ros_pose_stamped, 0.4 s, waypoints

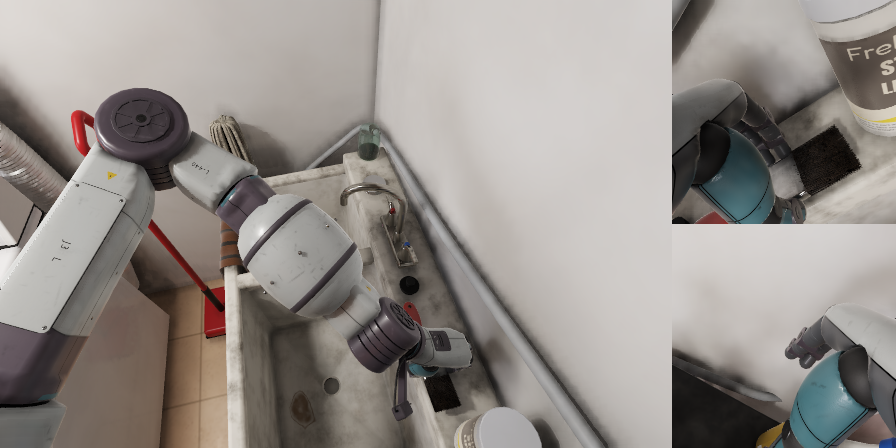R 660 -212 584, 0 0 -100, 100 0 0, 119, tips 21 -14 152, 30 130 154, 6 130 155. L 678 317 44, 0 0 -100, -100 0 0, 46, tips 22 -25 153, 30 -91 154, 6 -91 154. Camera 483 192 764, 9 58 -81, 98 -21 -4
right_pose: {position: {x: 0.6605, y: -0.2120, z: 0.5841}, orientation: {x: -0.707, y: -0.707, z: 0.000, w: 0.000}}
right_gripper: {position: 0.1190}
right_thumb: {thumb_x: 0.0213, thumb_y: -0.0135, thumb_z: 0.1519}
right_index: {index_x: 0.0300, index_y: 0.1296, index_z: 0.1536}
right_middle: {middle_x: 0.0057, middle_y: 0.1302, middle_z: 0.1545}
left_pose: {position: {x: 0.6783, y: 0.3166, z: 0.0437}, orientation: {x: 0.708, y: -0.706, z: 0.000, w: 0.001}}
left_gripper: {position: 0.0458}
left_thumb: {thumb_x: 0.0218, thumb_y: -0.0250, thumb_z: 0.1529}
left_index: {index_x: 0.0298, index_y: -0.0909, index_z: 0.1544}
left_middle: {middle_x: 0.0058, middle_y: -0.0915, middle_z: 0.1540}

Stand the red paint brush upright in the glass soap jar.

right_pose: {position: {x: 0.6600, y: -0.2120, z: 0.5844}, orientation: {x: -0.707, y: -0.707, z: 0.000, w: 0.000}}
left_pose: {position: {x: 0.6535, y: 0.4049, z: 0.1722}, orientation: {x: 0.813, y: -0.571, z: 0.105, w: -0.040}}
left_gripper: {position: 0.0312}
left_thumb: {thumb_x: 0.0229, thumb_y: -0.0421, thumb_z: 0.1498}
left_index: {index_x: 0.0296, index_y: -0.0795, index_z: 0.1523}
left_middle: {middle_x: 0.0059, middle_y: -0.0863, middle_z: 0.1530}
